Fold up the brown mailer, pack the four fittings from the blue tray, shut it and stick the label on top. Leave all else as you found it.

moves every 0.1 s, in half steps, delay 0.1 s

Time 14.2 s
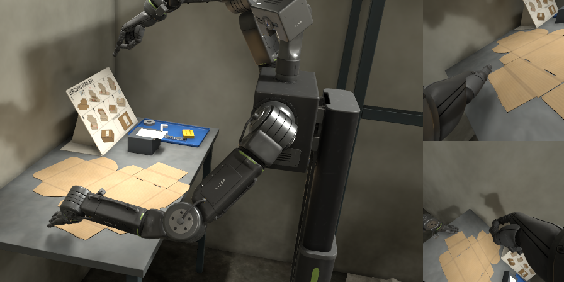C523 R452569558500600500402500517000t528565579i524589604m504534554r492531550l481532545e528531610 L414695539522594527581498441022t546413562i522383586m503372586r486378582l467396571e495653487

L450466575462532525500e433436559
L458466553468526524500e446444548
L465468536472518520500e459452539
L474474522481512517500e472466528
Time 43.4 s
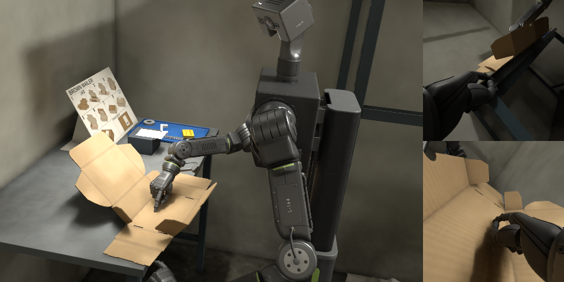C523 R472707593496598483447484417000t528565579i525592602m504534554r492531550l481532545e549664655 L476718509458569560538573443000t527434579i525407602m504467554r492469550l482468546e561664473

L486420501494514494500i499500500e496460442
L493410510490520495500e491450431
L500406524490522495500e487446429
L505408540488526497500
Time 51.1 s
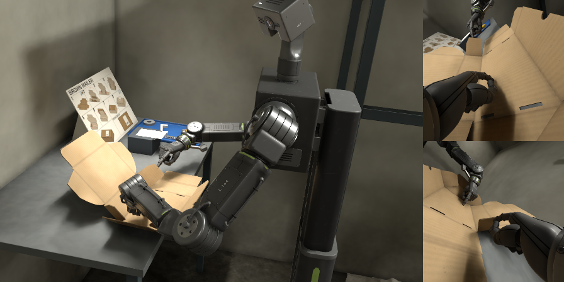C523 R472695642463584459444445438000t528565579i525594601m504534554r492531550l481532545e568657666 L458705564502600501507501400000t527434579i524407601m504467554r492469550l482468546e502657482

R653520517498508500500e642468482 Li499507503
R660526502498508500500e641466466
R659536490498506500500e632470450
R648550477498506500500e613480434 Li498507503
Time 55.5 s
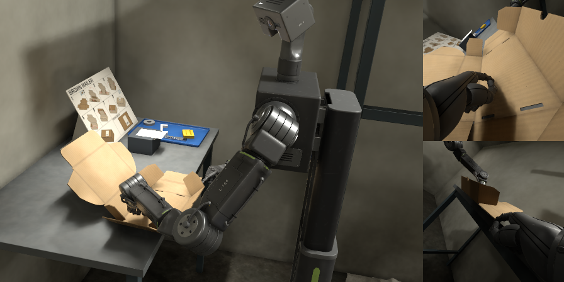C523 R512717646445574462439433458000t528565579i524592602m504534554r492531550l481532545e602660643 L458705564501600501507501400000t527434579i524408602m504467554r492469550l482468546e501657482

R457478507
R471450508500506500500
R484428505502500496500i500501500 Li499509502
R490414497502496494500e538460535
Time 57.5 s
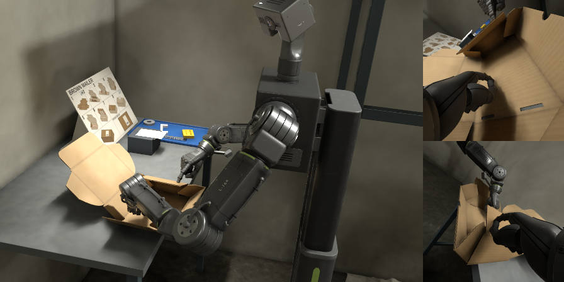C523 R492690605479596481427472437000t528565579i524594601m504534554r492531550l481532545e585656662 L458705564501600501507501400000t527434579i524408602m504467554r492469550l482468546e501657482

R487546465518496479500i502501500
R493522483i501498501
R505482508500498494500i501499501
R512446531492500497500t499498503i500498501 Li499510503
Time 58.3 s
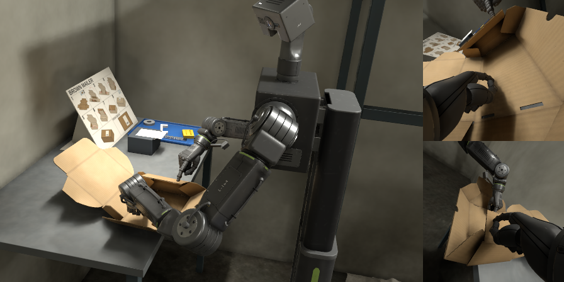C523 R493683607490598483426481436000t527565580i525593601m504534554r492531550l481532545e578658663 L457705564502600502507501400000t527434579i525407602m504467554r492469550l482468546e501657482

R488422521486504499500 L479512490
R463444487494504494500 L475512488
R436468449501504488500 L471512486i496511503
R419484426505504486500i500502499e360540470 L471512486i494512503
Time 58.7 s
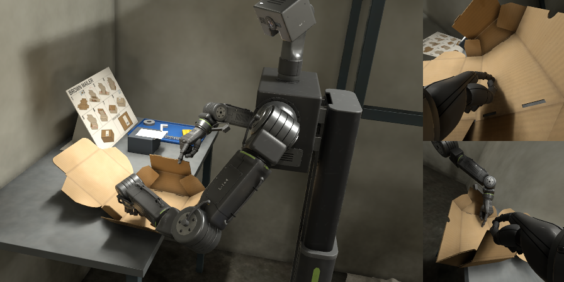C523 R491671610491597476424477439000t527565580i525590603m504534554r492531550l481532545e576653669 L455705563502600501506501400000t527434579i528407601m504467554r492469550l482468546e500656483

R437494435e387524476 L477512488
R463496461 L487510491i492513504
Li492512504
R500498498 Li491513504
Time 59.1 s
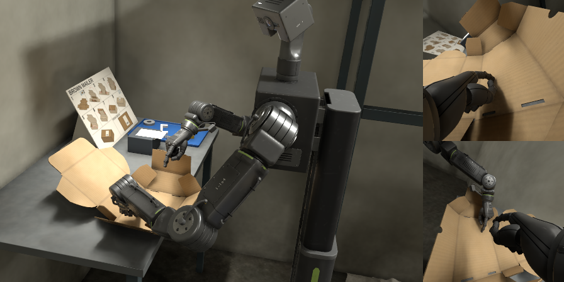C523 R482669600496598478422483439000t527565580i525592602m504534554r492531550l481532545e558658665 L452705562502600501506501400000t527434579i528406601m504467554r492469550l482468546e499655484

Li493513504
Li493513504
Rt500499501i499500500 Li493513504
Rt499487514i498499501m500498510r500498504l500499501 Li492514504
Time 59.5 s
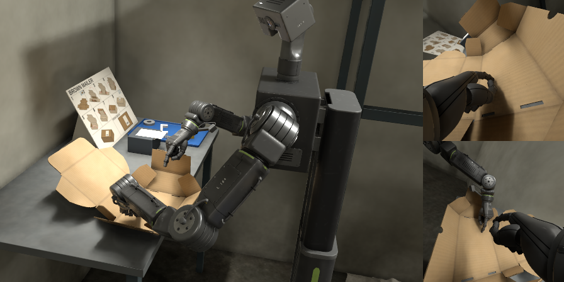C523 R482669601495597478422483439000t527565580i525592602m504534554r492531550l481532545e557658665 L452705562502600501506501400000t527434579i525406601m504467554r492469550l482468546e499655484

Rt495464525i496498502m500509534r500497520l502495510
Rt490442523i494497502m499535548r498522547l500505534 Li494514505
Rt488439511m499555539r498551548l496534544 Li494515505
Rt490456500m499547518r498560529l494560528
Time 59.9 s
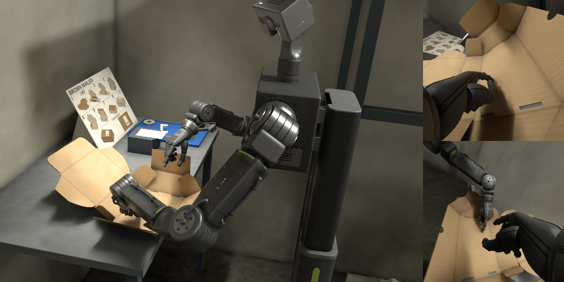C523 R482669600495597478422483439035t521523606i519590604m504551597r491537586l481528570e557658665 L452705562502600501506501400000t527434579i524406602m504467554r492469550l482468546e499655484

Rm499526502l496551506
Rm500510499r500517498l498524496
Rl500507497
Rr500502499l499504498
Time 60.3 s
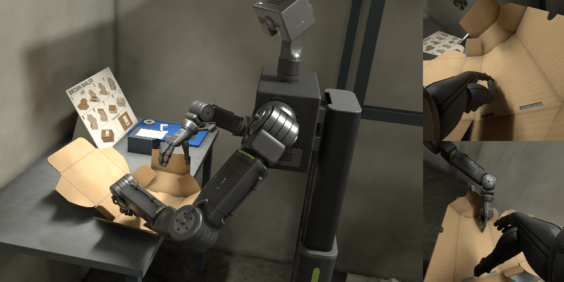C523 R482669601495597478422483439081t513490604i518589604m503589605r489589603l477585587e557658665 L452705562502600501506501400000t527434579i524407602m504467554r492469550l482468546e499655484

hold
R500502496500502500500t500505501i500494501m500498500r500498500l500499501
R508514475490518499500t500511501i500491501m500492500r500492500l500493504
R518528449476538496500t500508501i500492501m500488500r500488500l501491504
R527538428466554496500t499505500i500494500m500490500r500490500l500496502
R532544418462562495500t499503500i500495500m500495500r500495500l500498501
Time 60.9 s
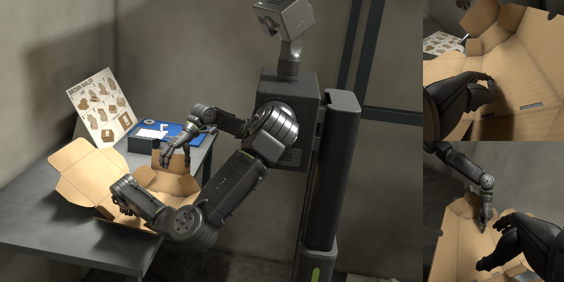C523 R483671597494596474418480447070t513499605i518581605m503582605r489582602l477581589e560661662 L452705563502600501506501400000t527434579i524407602m504467554r492469550l482468546e499655484

R534544414462562497500t500504500i500497500m500501500l500498501 Li495514503
R532546414462562497500t501514500i500493501m500497500
R530548422464560497500t500502500i500498500m500499500
R527552432468556500500t500497500i500501500e615496358 Li495515504
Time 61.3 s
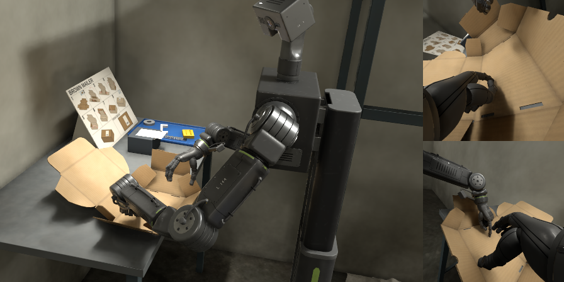C523 R488678583484589457405475483059t513505605i518575605m503578605r489577602l477578591e579671640 L452705563502600501506501400000t527434579i524407602m504467554r492469550l482468546e499655484

R520558449479540507500e587484414
R514562467493522518500e556482468
R507568482502508524500e536484495
R505568492506500525500t500500499i500498500m500498500r500498500l500498501 Li497516504
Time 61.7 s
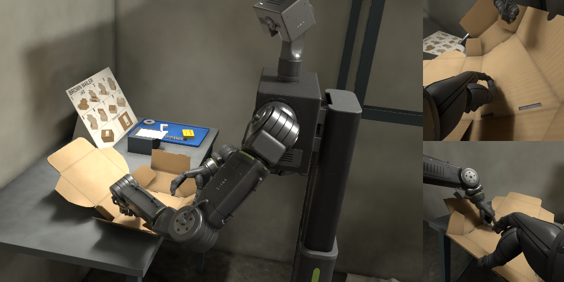C523 R491687573470582451405472512061t513502605i518576605m503577605r489577602l477578591e594670622 L452705562502600501506501400000t527434579i522407602m504467554r492469550l482468546e499655484

R502550498507498519500t500503500i500495500m500495500r500495500l500495501
R496528502505500512500t500504500r500495500
R494508504t500505500i500495500m500495500r500495500l500495500
R490502503502500504500t500504500i500495500m500495500r500495500l500496500 Li498515504
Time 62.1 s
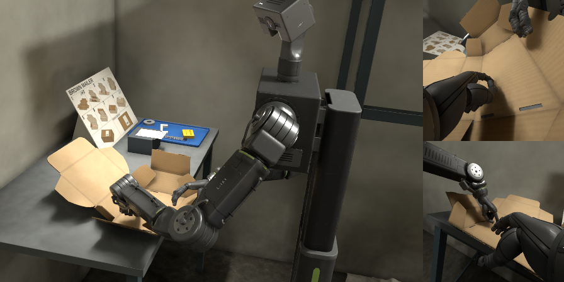C523 R491696573460579453409460511056t513504605i518572605m504573605r490573602l477573592e598668622 L452705562502600501506501400000t527434579i523408602m504467554r492469550l482468546e499655484

R490498503t500504500i500495500m500495500r500495500l500495500
R490498503502500502500t500504500i500495500m500495500r500495500l500495500
R492498503502500502500t500504500i500495500m500495500r500495500l500495500
R492500501t500504500i500495500m500495500r500495500l500495500 Li498514503
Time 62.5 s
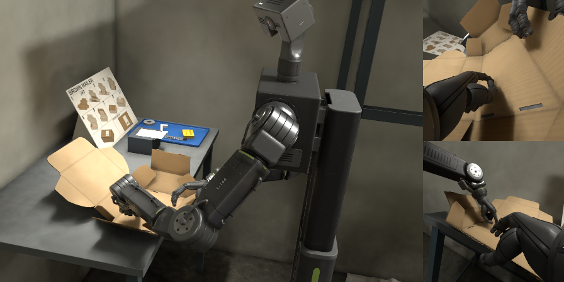C523 R490696573458578454410458511045t513509605i518566605m504567606r490567602l477567592e597669622 L452705562502600501506501400000t527434579i523408602m504467554r492469550l482468546e499656484

R494500502500500502500t500504500i500495500m500495500r500495500l500495500
R494500502t500505500i500495500m500495500r500495500l500495500
Rt500505500i500495500m500495500r500495500l500495500
R496498502t500505500i500495500m500495500r500495500l500495500 Li498514504
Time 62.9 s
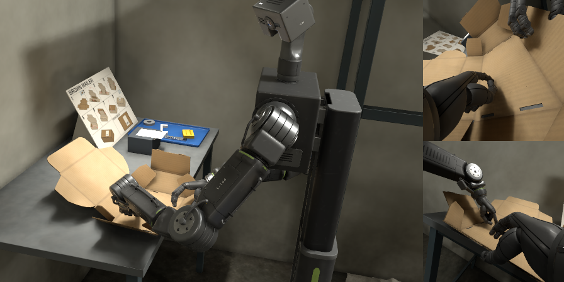C523 R489696573457578454410457511034t513514605i518560605m504561605r490561602l477561592e596669622 L451705562502600501507501400000t527434579i523408602m504467554r492469550l482468546e499656484

R496500502t500505500i500495500m500494500r500495500l500495500
Rt500505500i500495500m500494500r500495500l500495500
R496500502t499500500i500494500m500494500r500495500l500495500
Ri500494500m500494500r500495500l500495500 Li499514504
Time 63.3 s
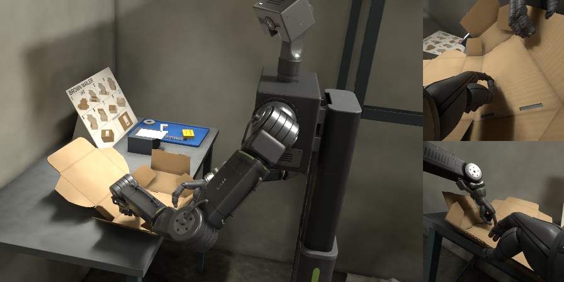C523 R488695574457578454410457511022t513519605i518554606m504554606r490555602l477555592e596669622 L451705562502600501507501400000t527434579i524408602m504467554r492469550l482468546e499656484

R498498506500496500500i500494500m500494500r500495500l500495500
R499500512500492500500i500494500m500494500r500495500l500494500
R501500518500490500500i500494500m500494500r500495500l500494500
R502500522500488500500t500506499i500498499m500499499r500492500l501494500 Li498514503
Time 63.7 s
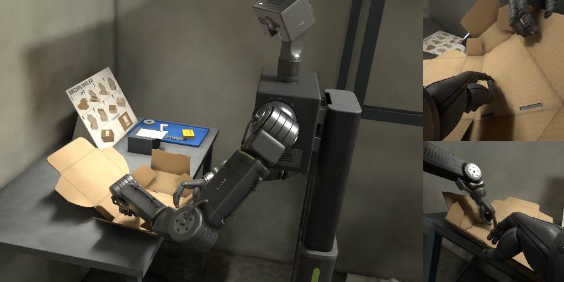C523 R488695574458578454410457509016t512518605i518547606m504546606r490549602l476548592e595669625 L451705562502600501507501400000t527434579i524407602m504467554r492469550l482468546e499656484

R502500522500488500500t501518496i499494497m500498498
R505500520500488500500t503529490i499488493m500496496 Li498514503
Rt504532485i499486491m500493496
R501500508t502526487i499485490 L500510494
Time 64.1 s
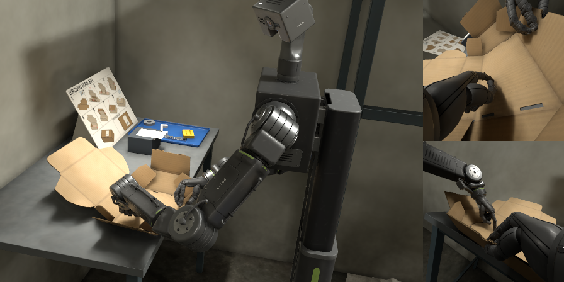C523 R488695578461578451410457503001t514529603i517541605m504542604r490541602l477542592e592669634 L451705562502600501507501400000t527434579i524408602m504467554r492469550l482468546e499656484

R502498504500498500500t502526487i498478488m501492497r500497500l500498500 L502490494
R502498504m501491496 L502464494
Ri497477488m501490496 L509426489500492502500i498514504
Rt501528486r501495497 L517394481510484505500i500501501
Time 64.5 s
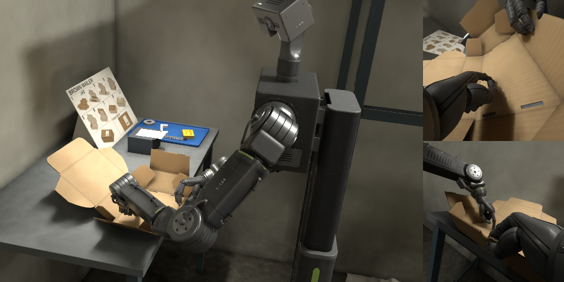C523 R488695579462578450410457501000t515531603i518542605m505541604r489539603l477541592e591668637 L451704562502600500507500400000t527434579i523417604m504467554r492469550l482468546e499655483

L515384459520480503500i501491498
L503390436528480500500
L484404415534484496500i501492498
L473416404538484495500i501494498
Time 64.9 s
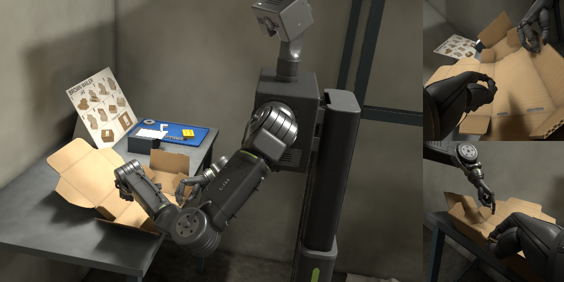C523 R488695579462578450410457501000t514530603i518540605m502539604r489537601l477540592e591668637 L453686557499600508516508402000t527434579i523414604m504467554r492469550l482468546e501651473

L461434399540484495500
Rt501529484r501498499 L453452396540480495500
L443484398538474495500
L435514399537466493500
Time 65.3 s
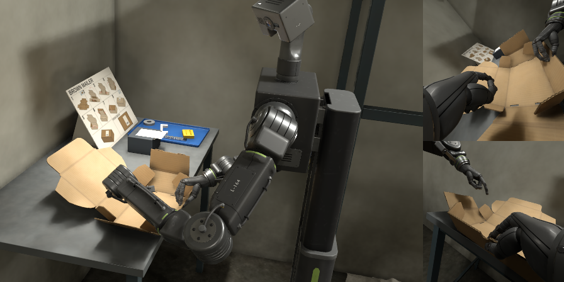C523 R488695579462578450410457501000t514530603i518540605m502539604r490537601l477540592e591668638 L447675542500595530526529408000t527434579i524408602m504467554r492469550l482468546e508645461

L429540401535460493500
L429550405533460492500
L449542428525470494500
L473524460514482497500
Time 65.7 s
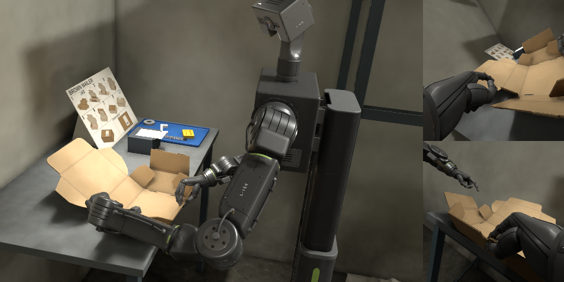C523 R488695579462578450410457501000t514530603i518540605m502539604r490538602l477540592e591668638 L436678526497587549544545422000t527434579i524408602m504467554r492469550l482468546e514648460

Rt501529485m502491495r500499499
hold
hold
hold
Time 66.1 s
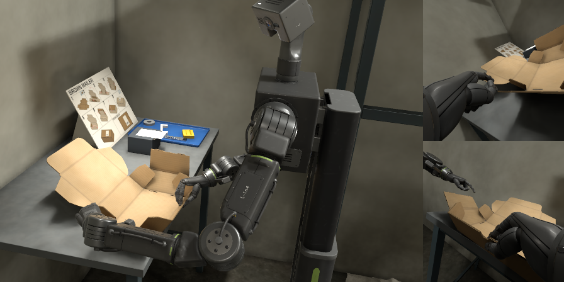C523 R488695579462578450410457501000t514530603i518540605m504539604r490538601l477540592e591668637 L432681521494584554551549429000t527434579i524408602m504467554r492469550l482468546e515650461

hold
Lt500501501
Lt500512513i499501501m500501509
Lt496533525i497502502m500493532r500499501l500500501
Lt491556525i496504503m500469547r500498504
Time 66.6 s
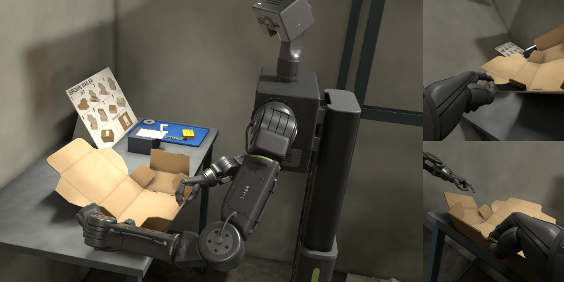C523 R488695579462578450410457501000t514530603i518540605m504539604r490538601l477540592e591668637 L432681521494584554551549429000t527440586i524408602m504468559r492469550l482468546e515650461

Lt488562513i497503502m501450540r500499504l501500501
Lt489544501m501455520l500499503
Lt493526496m500473504
Rt500529485m500491494r500499500 Lm500486499r500499501
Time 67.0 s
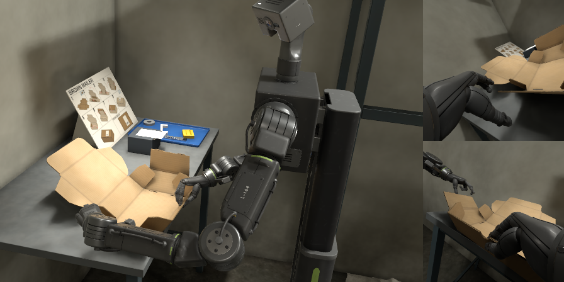C523 R488695579462578450410457501000t514530603i518540605m504539604r490538601l477540592e591668637 L432681521494584554551549429074t515503605i520411604m505420606r492468554l482468548e515650461

Lr500499502
Lm500496500l501500501
Lt499500500m500499500
R502500500502496498500 L498502498503496486500
R504500498502492498500 L490508493506488466500
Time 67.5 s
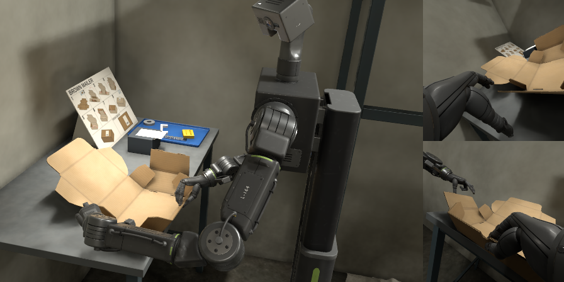C523 R488695579462578450410457502000t514530603i518540605m504540604r489538602l477540592e591668637 L432681521494584554551549429080t513511603i520411604m505411605r492467556l482467550e515650461

R506500498504488496500 L485512489512482447500
R508500499504484494500 L483516487515480435500
R510498499506484494500t499529485m500490493 L485516485515480431500
R510498499506484494500 L487518485515480431500i500501500
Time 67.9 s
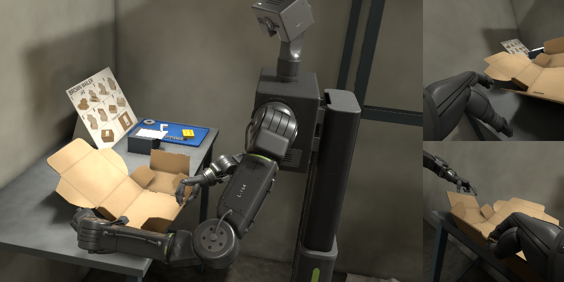C523 R489695578466579450409458496000t514530603i518541605m504540604r489538602l477540592e588668642 L430683519510581558567538436080t512510603i520411604m505411605r492467556l482467550e511649463

R510498499506484494500t499528485r501496498 L487518485513478433500
R508498499506482494500 L485518483515478433500t500499500m500501500
R508500499506482494500 L485520485515478433500
R508500499506482494500 L485520485515478433500
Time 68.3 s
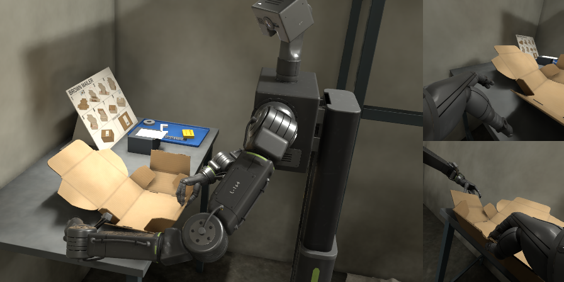C523 R490695578472582450409461487000t514530603i518541605m504539603r490535601l477540592e584666648 L428686517532567567584513447080t512510603i520412604m505411605r492467556l482467550e505648466

R508500499504486494500t499529485i497478487r501500500 L489516489510482445500
hold
hold
hold
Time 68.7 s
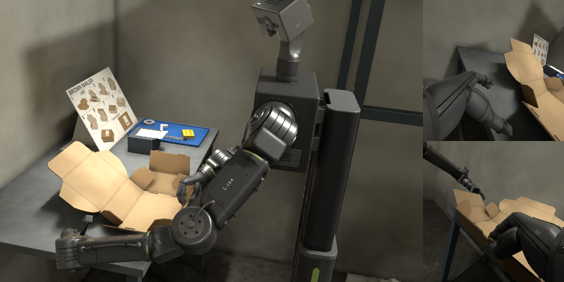C523 R491695578478584450409463479000t514530603i518541605m504539603r491535600l477540592e579665653 L426688515543549576589488457080t512509603i520412604m505412605r492467556l482467550e500647470

L504498500500500500500
hold
L502498500
hold
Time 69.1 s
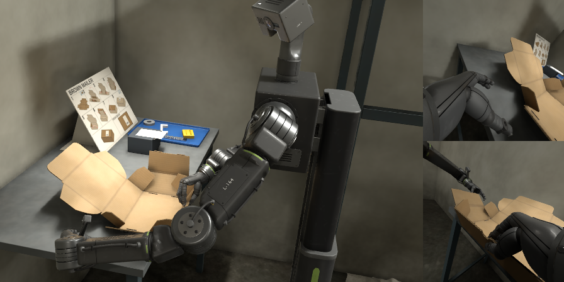C523 R492695578478584450409464478000t514530603i518541605m504539603r491535601l477540592e579664654 L427688515544548576589486457080t512509603i520412604m505412605r492467556l482467550e500647470

hold
Rt498528485
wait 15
Rt497528486
hold
hold
hold
hold
hold
L506510525504500494500
L510522549509500487500
L515532569513500481500
L517534573516500477500
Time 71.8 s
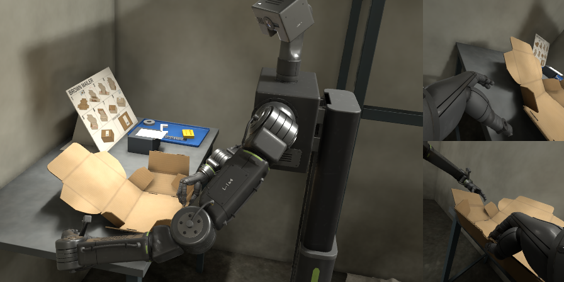C523 R492695578478584450409464478000t514529603i518541605m504539603r491535601l477540592e579664654 L427690518545545577589485457080t512509603i520412604m505412605r492467556l482467550e499648472

L517530573514500475500e485516543
L517526571510500471500
L517518569503498462500t500501500
L519512568499498456500t500500501
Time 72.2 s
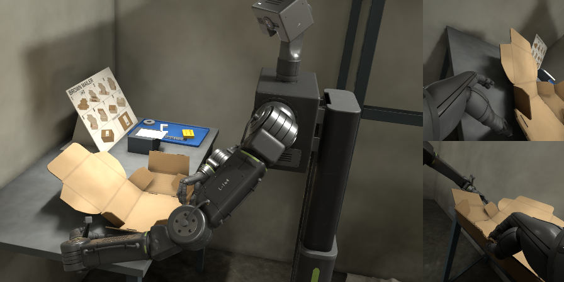C523 R492695578478584450409464478000t514529603i518541605m504539603r491535601l477540592e579664654 L430695530551532580586476455080t512509603i520412604m505412605r492467556l482467550e497651479

L517506567497498458500t500501500i500499500m500499500
L517504567497500462500t500499500i500500501m501500500
R500500502502494498500 L515502565498500470500t501500500i500499500m500499500
R498500502502490494500 L516500561498500476500
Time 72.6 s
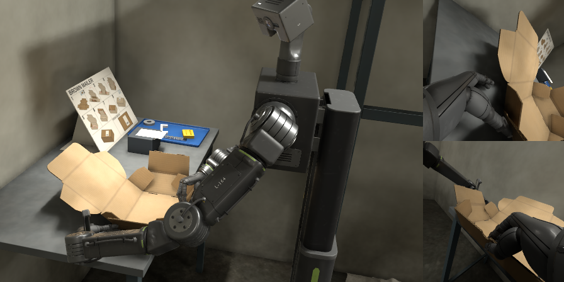C523 R492695578478584450409464478000t514529603i518541605m504539603r491535601l477540592e579664654 L433696541556520580578456456080t512510603i520411604m505411605r492467556l482467550e495652484

R492498503501488486500 L512500553501500484500t501501500
R490498503500490478500 L511498545503500490500t501500500
R486496503498490472500 L509498537505500492500
R484498503498490468500t496528486i497477486m500491495 L510500533t501498501
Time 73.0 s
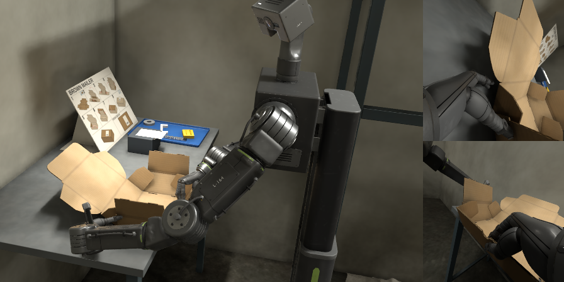C523 R491694578485585450409469474000t514529603i518541605m504539603r491535600l477540592e573663658 L434696550559513580572447456080t512513602i520411604m505411605r492467556l482467550e494653488

R480498503496490466500 L510500531502500494500t501497501
R478498504495490464500 L508500529502500496500
R478500504495492464500 L507500521502500496500t500496501
R478500504495492464500m500493495 Lt500495501
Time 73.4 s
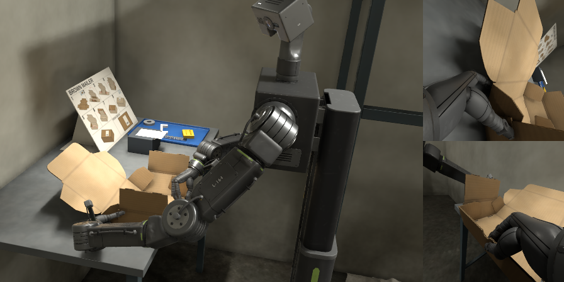C523 R488694579503585448406485470000t515529603i518541605m504538603r491535600l477540592e562661662 L436696556559509580570446454080t513513602i520411604m505411605r492467556l482467550e494654490

R484500503496494474500 Lt500495502
L502498502
Lt500495501
R502500498 Lt500495501
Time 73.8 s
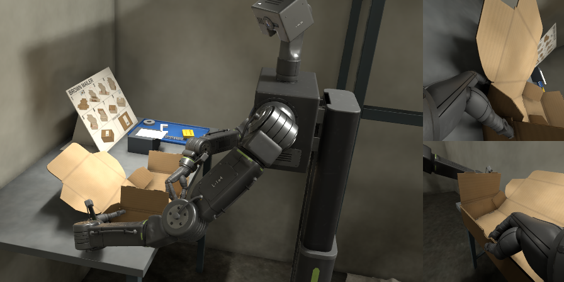C523 R485694579518582446405499468000t514529603i518541605m504537602r491535600l477540592e554660663 L436696557559508580570445454080t513512603i520411604m505411605r492467556l482467550e494654491

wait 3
Lt500496501
Rt495529485
Lt500495500
Lt500496500
hold
hold
Lt501498501
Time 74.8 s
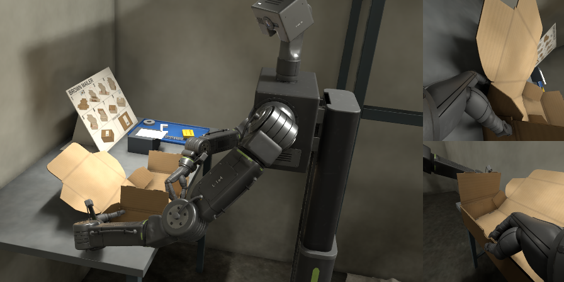C523 R485694579518582446405500468000t514529603i518541605m504537602r491535600l477540592e554659663 L436696557559508580570445454080t512510603i520411604m505411605r492467556l482467550e494654491

hold
Lt502497501
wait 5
Rt494529485i498476486m500495497
hold
Rm500496498
Ri498477486m498498499 Lt502498500
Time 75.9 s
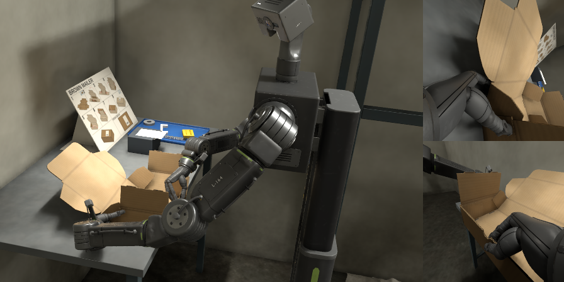C523 R485694579518582446405500468000t514528604i517540605m506538603r491535600l477540592e554660663 L436696557559508580570445454080t513509603i520411604m505411605r492467556l482467550e494654491

hold
Ri498478486m499496498
Rt494529485i498478487m500495497
hold
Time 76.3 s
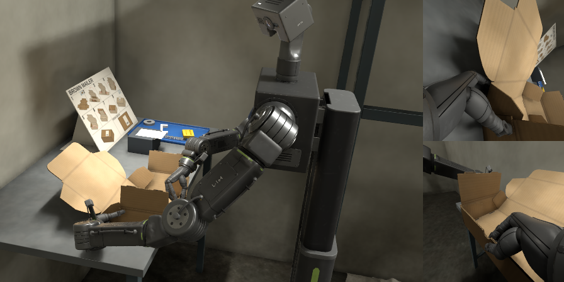C523 R485694579518582446405500468000t514529603i517541605m504537602r491535600l477540592e554660663 L436696557559508580570445454080t513508603i520411604m505411605r492467556l482467550e494654491

Ri498476486m501494497
hold
L508492501502496498500
L518484497504492496500
Ri498476485m500496497 L529474494509488493500
